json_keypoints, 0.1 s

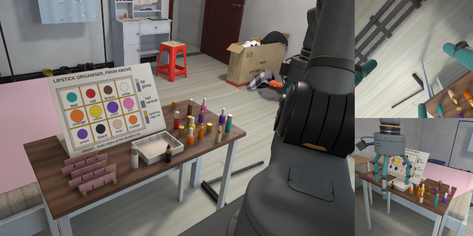R 314 -459 1000, 0 0 -100, 0 100 0, 128. Base. Camera -8 247 1375, 68 -55 -48, -60 -80 6
{"arm": {"points": [314.1, -459.1, 1120.2, 314.1, -533.1, 1000.2, 314.1, -385.1, 1000.1]}, "base": [0.0, 0.0, 0.000]}

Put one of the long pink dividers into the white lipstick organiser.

{"arm": {"points": [314.1, -459.1, 1100.2, 314.1, -533.1, 980.2, 314.1, -385.1, 980.2]}}
